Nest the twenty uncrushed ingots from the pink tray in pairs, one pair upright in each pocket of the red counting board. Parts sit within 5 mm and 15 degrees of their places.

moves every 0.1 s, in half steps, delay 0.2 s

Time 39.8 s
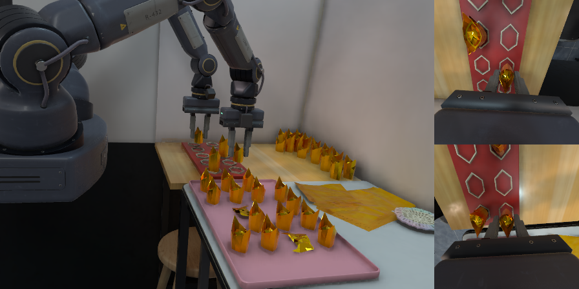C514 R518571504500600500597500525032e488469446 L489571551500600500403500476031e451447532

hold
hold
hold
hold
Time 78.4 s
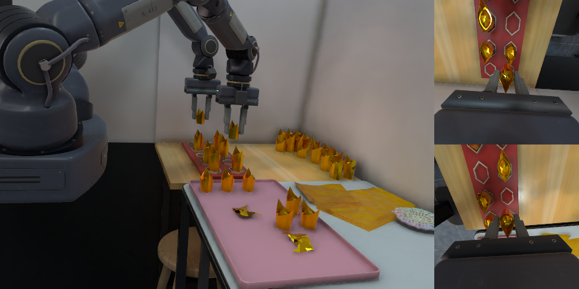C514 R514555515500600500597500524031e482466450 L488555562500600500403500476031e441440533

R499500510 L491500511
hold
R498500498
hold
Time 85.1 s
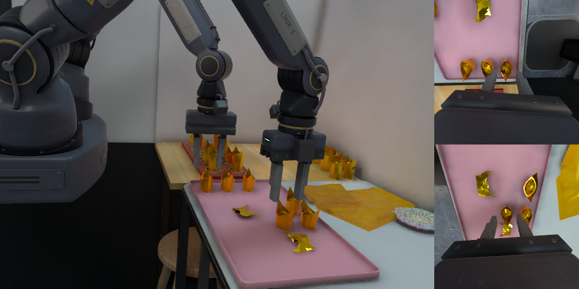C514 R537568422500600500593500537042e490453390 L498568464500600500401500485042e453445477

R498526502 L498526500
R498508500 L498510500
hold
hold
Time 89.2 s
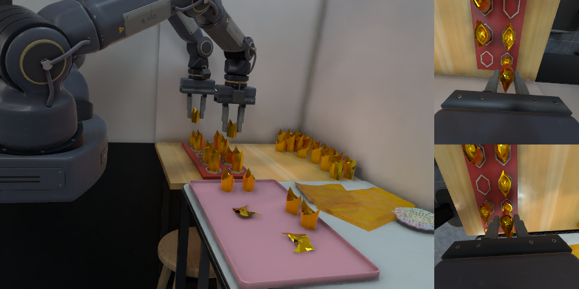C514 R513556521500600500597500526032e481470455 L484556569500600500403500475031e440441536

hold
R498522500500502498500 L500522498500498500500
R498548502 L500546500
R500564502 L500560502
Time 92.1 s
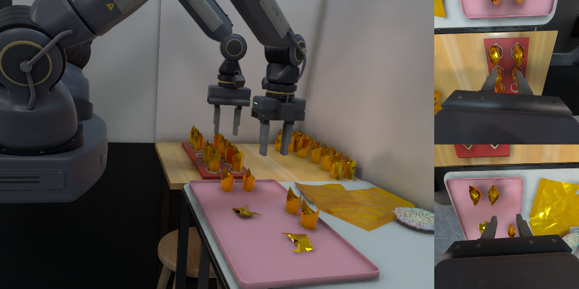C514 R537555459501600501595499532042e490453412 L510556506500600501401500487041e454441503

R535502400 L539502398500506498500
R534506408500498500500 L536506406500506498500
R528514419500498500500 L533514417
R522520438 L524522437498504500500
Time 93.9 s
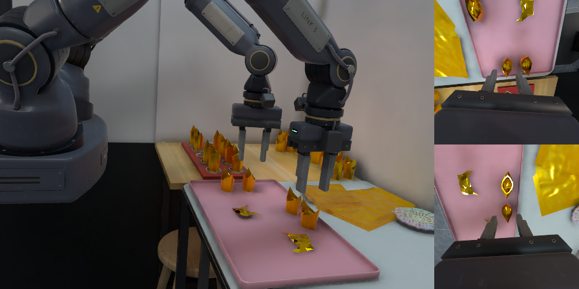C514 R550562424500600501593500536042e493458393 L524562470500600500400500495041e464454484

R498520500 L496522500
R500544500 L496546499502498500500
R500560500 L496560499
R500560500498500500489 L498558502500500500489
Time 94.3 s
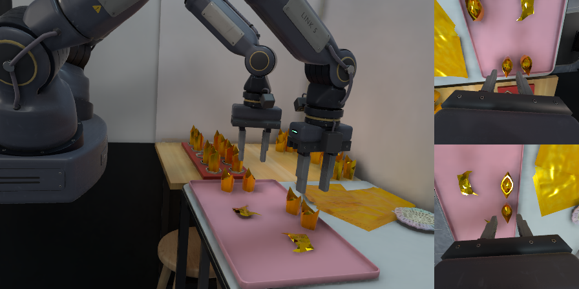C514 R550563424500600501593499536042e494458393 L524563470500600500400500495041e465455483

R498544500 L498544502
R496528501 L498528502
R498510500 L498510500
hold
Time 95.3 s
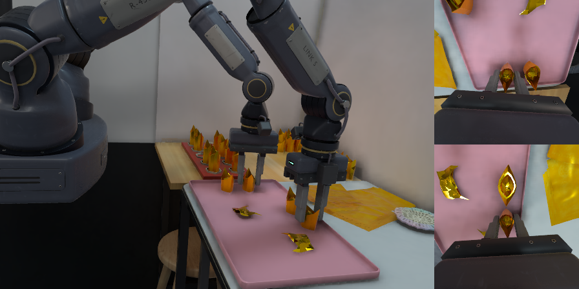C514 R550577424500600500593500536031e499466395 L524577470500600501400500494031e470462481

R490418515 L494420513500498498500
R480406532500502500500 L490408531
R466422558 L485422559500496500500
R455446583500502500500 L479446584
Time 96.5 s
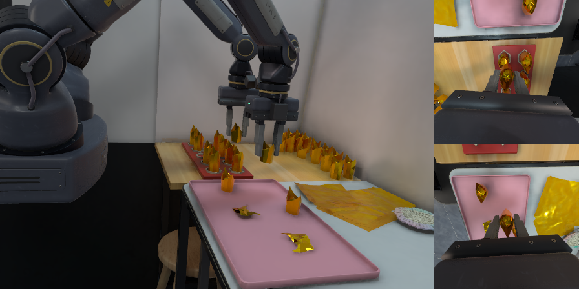C514 R530555463501600500595499532031e488451414 L515555508500600500401500487031e457444504

R445500604502502500500 L476498596500494500500
R447500602502502500500 L476498594500494500500
R447498600500504500500 L476498592502494500500
R447498602500504500500 L476498592
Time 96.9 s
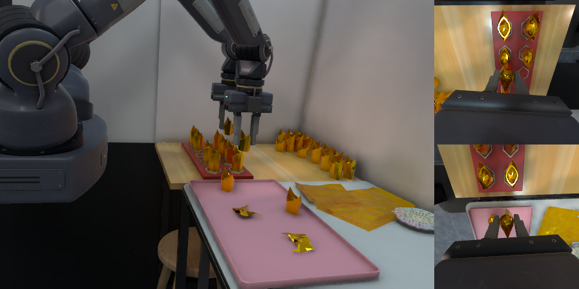C514 R518555485501600500595499530031e485453428 L510555528500600500401500483031e454443515

R445498604 L478498592500496500500
R447500602502502500500 L478498592500494500500
R447500600502502500500 L479498588500494500500
R450500594500502500500 L479498584500496500500
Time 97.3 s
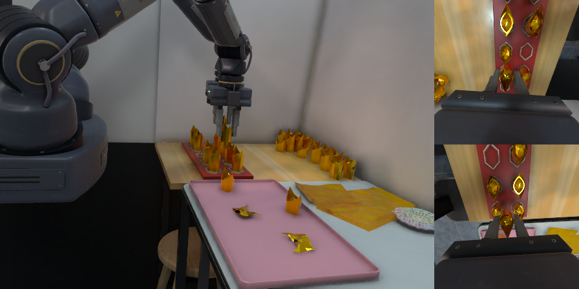C514 R507555506500600500596500528031e480458444 L506555548500600500402500480031e452444524

R455500585500502500500 L481498574502496500500
R463500570 L484500561
R474500549502502500500 L489500543502498500500
R482502530 L493500527
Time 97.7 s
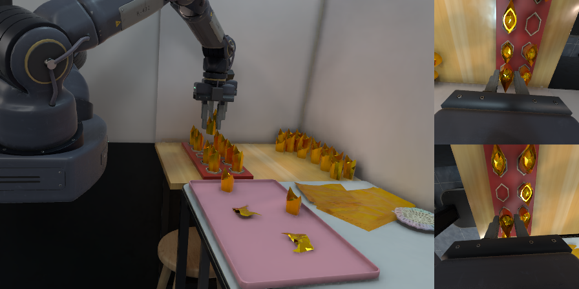C514 R497555527500600499597500526031e474466459 L502555566500600500403500476031e450447533

R490502513 L495500511
hold
hold
hold
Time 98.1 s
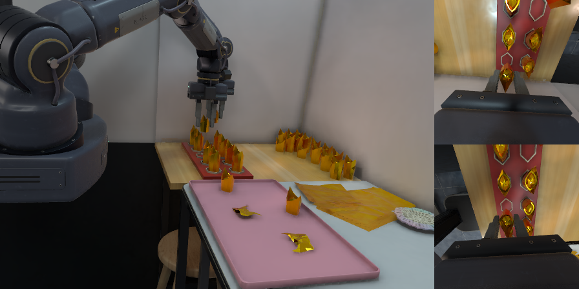C514 R493556535500600500597500525031e471471464 L500556573500600501403500475031e450448536

R500498498
hold
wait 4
R499498494 L501498494e497502508
Le497502508
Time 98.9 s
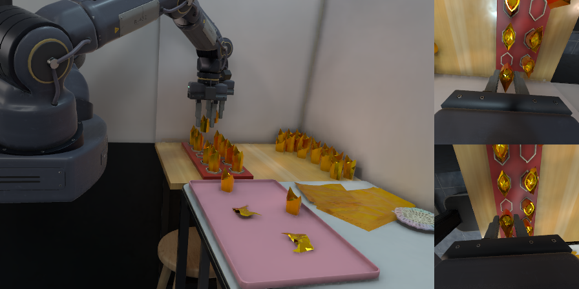C514 R493556535500600500597500525031e471471464 L500556573500600501403500475031e450448536

R501498496
hold
hold
R498528498 L498528500498498500500
R496560499 L498560502
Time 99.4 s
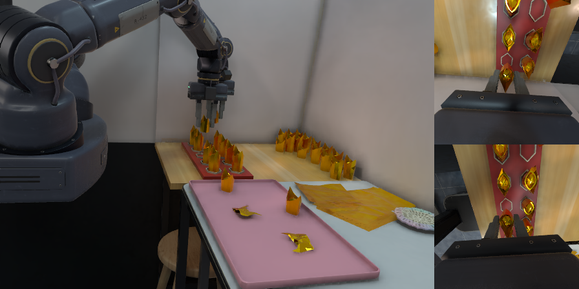C514 R493556534500600500597500525031e471471464 L500556573500600501403500475031e449448537

R498584500 L498584502498498500500
R498578500500500498511 L500580500500498498511
R499560496 L498560498
R498536498 L499536496
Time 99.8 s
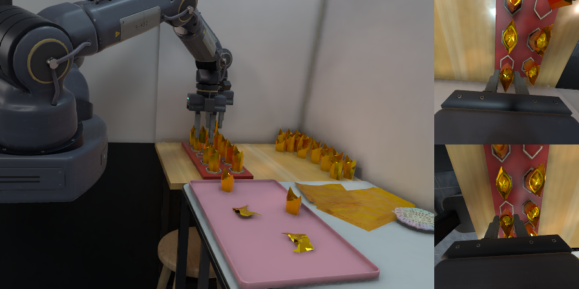C514 R493567535500600500597500525031e472476466 L500567573500600500403500474031e454454540

R498514498 L498514498
hold
hold
hold
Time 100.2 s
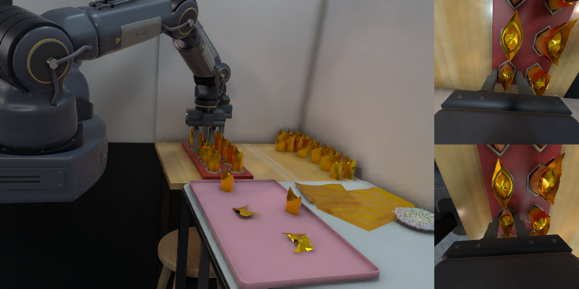C514 R493576535500600500597500525041e472481468 L500576573500600500404500473042e457460541

hold
L498498498
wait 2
R500478498 L498476498
R501454494 L499452496
R504426480 L500426484
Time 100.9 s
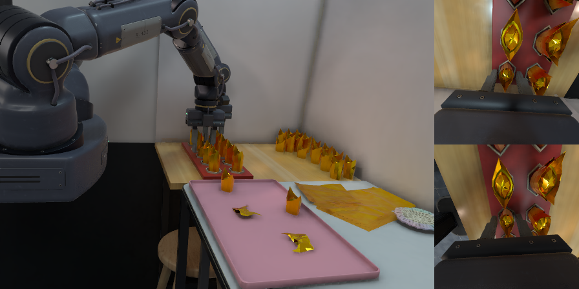C514 R493576535500600500597500525042e472481468 L500576573500600500404500473042e457460541

R513416463 L502416470
R528422437 L505422446
R539446416 L505446426
R546470403 L507470414
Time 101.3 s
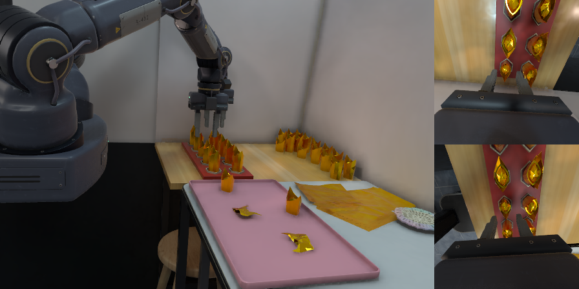C514 R495561530501600500597499525042e473471463 L501561569501600500404501473042e452451537

R547486401500502500500 L507486412
R547494399 L507494410
R549496395 L508496404500498500500
R549498397 L508498402
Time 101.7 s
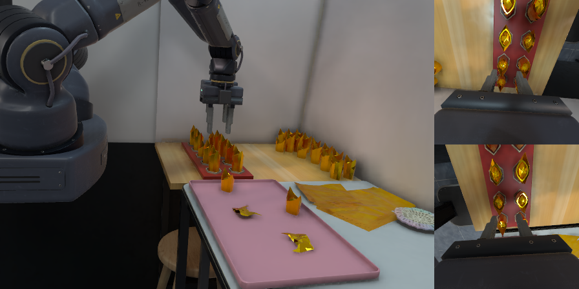C514 R505555510501600501597499525042e478459448 L502555552500600500404500473042e450444528

R549498399 L508498402
R549498399 L509498398
R551498398500502500500 L510498392
R553498400 L510498388
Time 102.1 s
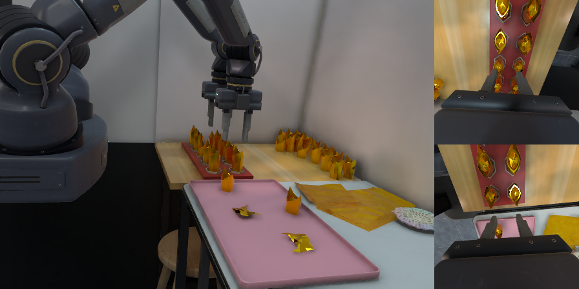C514 R516555489501600501597499525042e483453433 L504555532500600500404500473042e451441518

R552498406 L510498390498498500500
R549498411 L510500390
R547500417 L510500390
R549500417498502500500 L510498386500500500500
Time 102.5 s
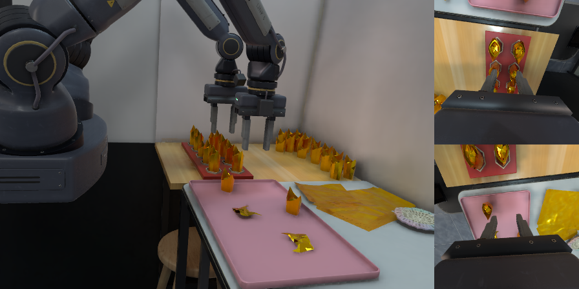C514 R527555468501600501597499524042e487451419 L507555509500600500404500472042e452440505

R546498425 L510498390
R545500429 L510502390
R542506435 L509506394500498500500
R537514444 L507514410
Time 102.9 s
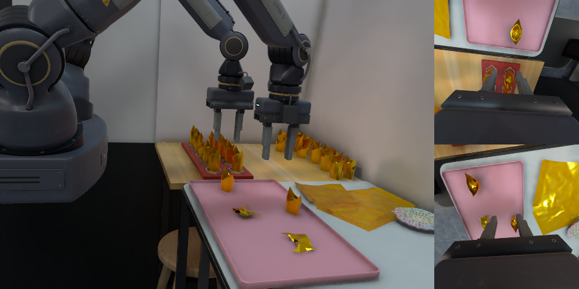C514 R537555452500600500597500523042e489452409 L509555485500600500404500471042e453441492

R528522457 L505522428
R515524476 L501524458
R505522491 L501520480
R500512498 L499512496
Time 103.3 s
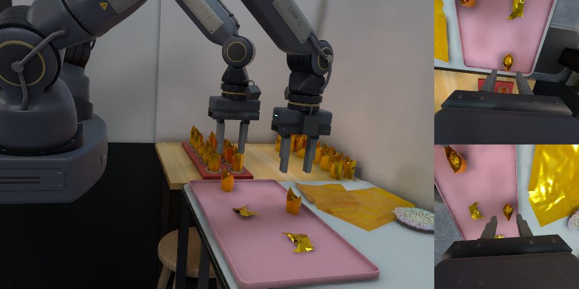C514 R545559441500600500597500523042e492455403 L511559468500600501404500471042e455445480

R500502500500502500500 L498504502
R498498500
hold
hold
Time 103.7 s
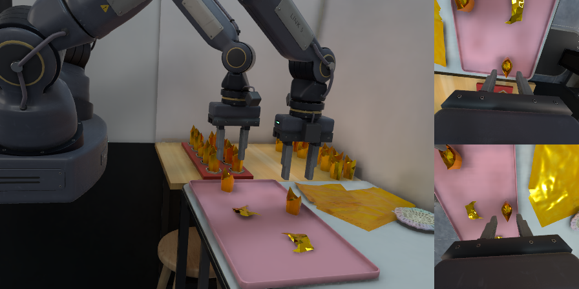C514 R546561440500600500597500522042e493457403 L511561466500600500404500471042e456447478

hold
hold
R498498502
R498498504 L498500504
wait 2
R498498502
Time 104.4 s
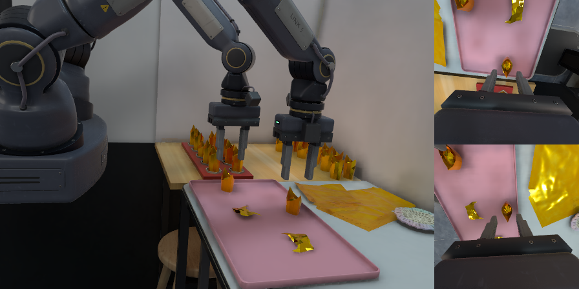C514 R545561440500600500598500522042e493457403 L511562467500600500404500471042e456447478

hold
R498502502 L498502500
R498522502500498500500 L498522500
R500546500 L496544499
R500560500 L498560500
R498560500500500500489 L498560500500500498489
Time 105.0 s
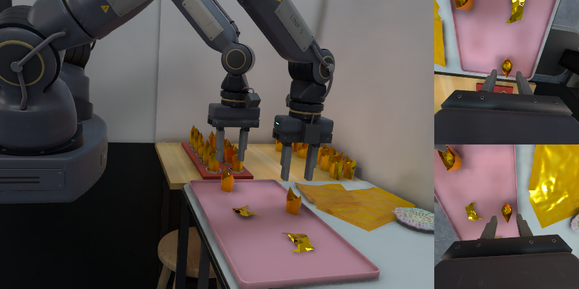C514 R545563441500600500597500523042e494458404 L511563467500600500404500471042e457448478

R498546502 L498546500
R498526502 L496526499e517518506
L496512499498500500500e511510509
hold
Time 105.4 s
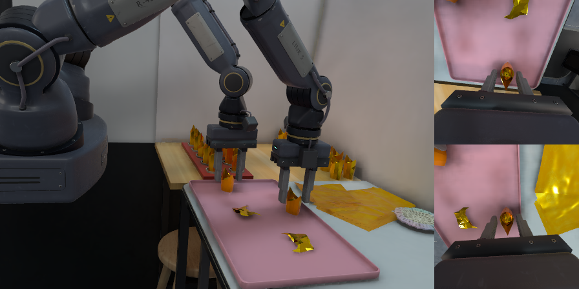C514 R546575441500600500597500523042e498465405 L511575466500600501404501471040e462455475

hold
hold
L500498502
hold
hold
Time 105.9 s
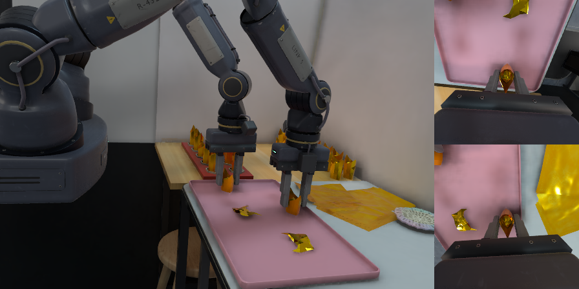C514 R545577441500600500597500523032e499465406 L511577466500600500404500471032e463456476

hold
R498478500 L498478500
R498454502 L498454502
R491426509 L496426514
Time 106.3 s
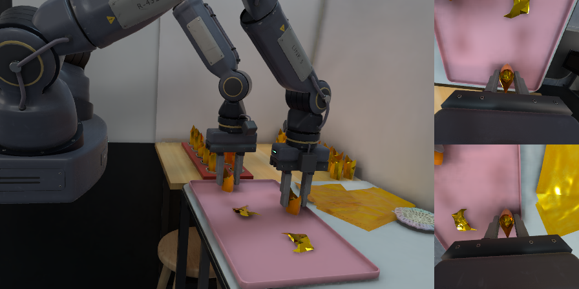C514 R545576441500600500597500523032e499465406 L511577466500600500404500471031e464456477

R486412518 L494410531
R473422535 L491422559
R463442552500498500500 L489444585
R456468565 L489470603500502500500
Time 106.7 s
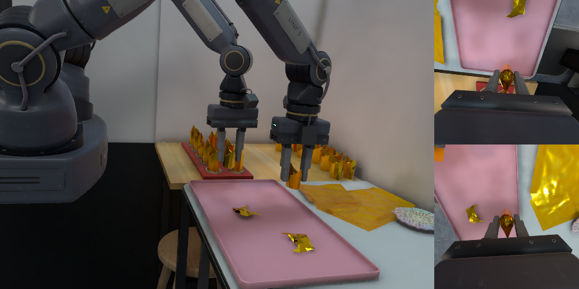C514 R544561443500600500597500523032e494457404 L510561471501600500404501471031e457447480

R453486571 L488486607
R448496574 L486496609
R448498576 L486498611502502500500
R450500580 L486500609
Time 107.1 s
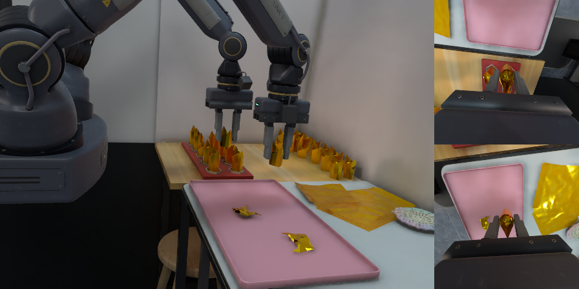C514 R534555457500600500597500524032e489452410 L508555492501600499404501472031e453441493

R447500586 L488500611
R446498590 L488498609
R444498594500498500500 L486498609500502500500
R446498596 L487498605
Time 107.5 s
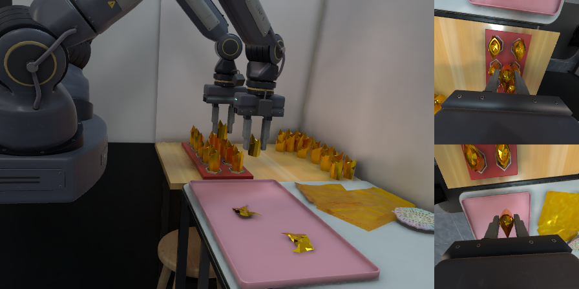C514 R524555474500600500597500524032e487451420 L506555515501600500404501472031e452440506

R446498596 L489500599
R447498598 L490498595
R450498596 L488498593
R450500596 L489498589502502500500
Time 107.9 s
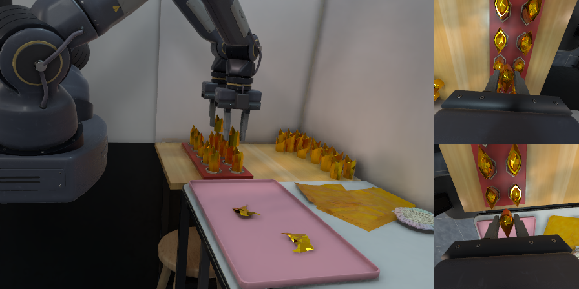C514 R511555498500600500597500525032e482455438 L503555540501600499404501473031e450441521

R447500598 L491498590
R452498595 L491498584
R452498591 L490500581
R458500579502498500500 L491500569
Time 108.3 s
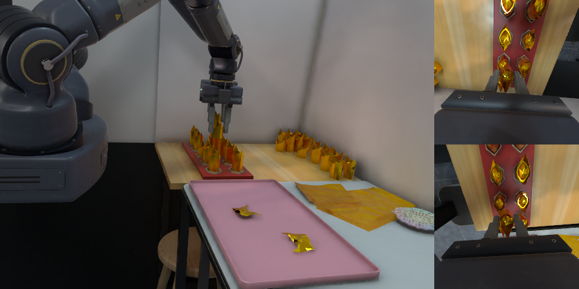C514 R501555518500600500597500525032e476461452 L501555559501600500403501474031e450445530

R465502566 L493500556500502500500
R476502543 L495500536
R485502526 L497502522
R493500511 L499500510
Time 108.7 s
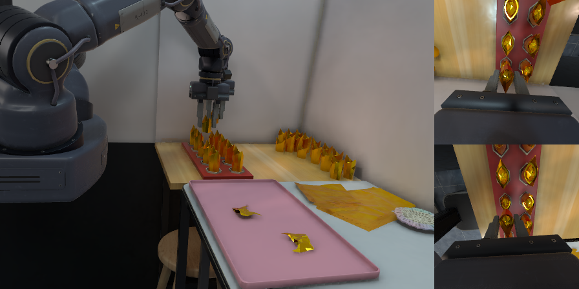C514 R494556533500600500597500525032e471469463 L500556572500600500403500475031e450448536

hold
R498498498
hold
hold
hold
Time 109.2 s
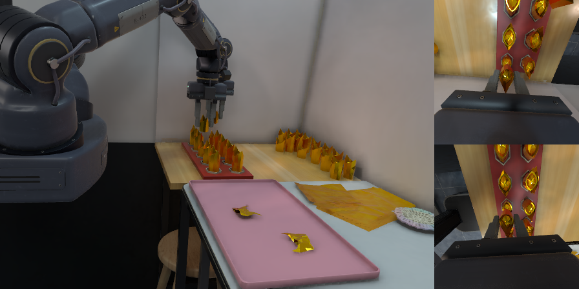C514 R493556535500600501597500526032e471470464 L500556573501600500403500475031e450449537

hold
R501498494 L499496494
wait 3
R498522500 L498522498
R498548500 L498548498502502500500e518528514
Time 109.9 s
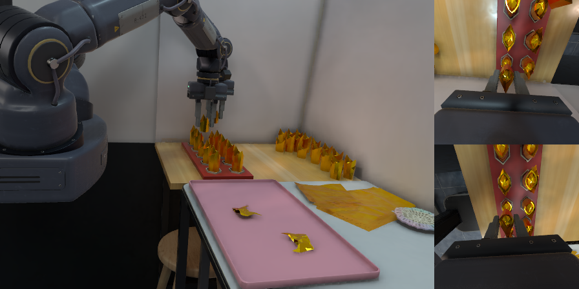C514 R493556534500600501597500525032e471470463 L500556573501600500403501475031e450448536

R500564498 L498564498
R500560498498500498510 L500562498500502500510
R498544498 L498544498
R498528500500500500500 L498526498
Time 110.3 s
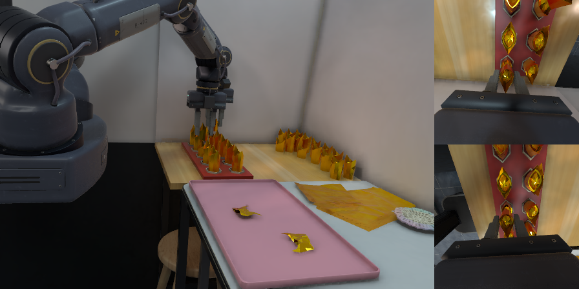C514 R493564534500600500597500526032e472474465 L500565573500600500403500476031e453453539

R498512498 L498510498
hold
hold
hold
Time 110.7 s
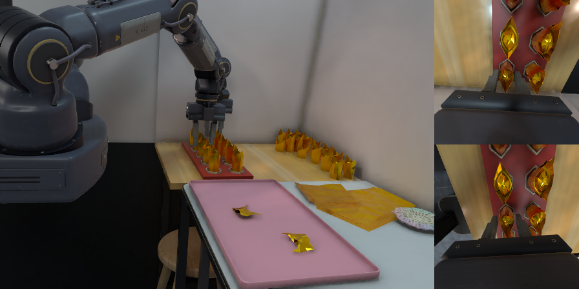C514 R493572535500600500597500525042e472479467 L500572573500600500403500476041e455457540

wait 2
R498476498 L498476498
R498452498 L498454498
R498420498 L497430496
R499404494 L495422495
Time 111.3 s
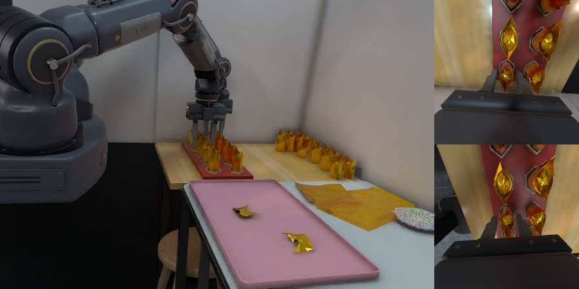C514 R493570534500600500597500525042e472478467 L500570573500600500403500476041e455456540

R501388490 L491414493
R502388482500500500538 L481416490500500502538
R504394470 L468422484
R507400459 L454428478
